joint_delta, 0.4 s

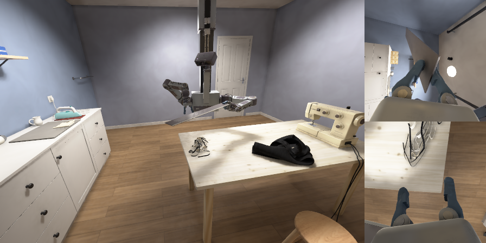R joints 166 45 50 134 59 -36 -31, 306 -189 271, 24 13 -96, 47 -89 0, 72. L joints 97 62 72 130 -33 24 -14, 443 97 370, 73 -61 31, -24 20 95, 3. Torso joints 398. Base. Camera 1596 -208 675, -93 -3 -36, -2 100 -4

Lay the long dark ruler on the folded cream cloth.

R497497502499498501503500 L496500500498490495494497 B479457458
